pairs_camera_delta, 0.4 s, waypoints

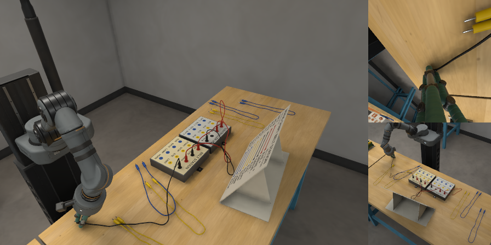R -385 369 941, -40 69 60, 88 47 5, 14. Base. Camera 832, -5 -83 -56

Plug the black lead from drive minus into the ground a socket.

position x=+18 y=-45 z=-6 rotation rx=-6.0 ry=+5.6 rz=-4.6 grip=-14 | base forward=+0 left=+0 turn_left=+0.0
